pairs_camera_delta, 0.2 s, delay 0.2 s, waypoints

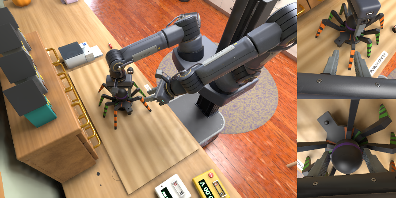R -132 -23 919, -1 57 82, -100 1 -2, 68. L 1 -13 810, -67 22 71, 33 -77 54, 30. Base. Camera 821, 0 -58 -82

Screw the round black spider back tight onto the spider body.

R: position x=+0 y=+0 z=+0 rotation rx=-0.2 ry=+0.4 rz=+0.6 grip=-21 | L: position x=+0 y=+0 z=+0 rotation rx=+0.0 ry=+0.1 rz=+0.1 | base forward=+0 left=+0 turn_left=+0.0
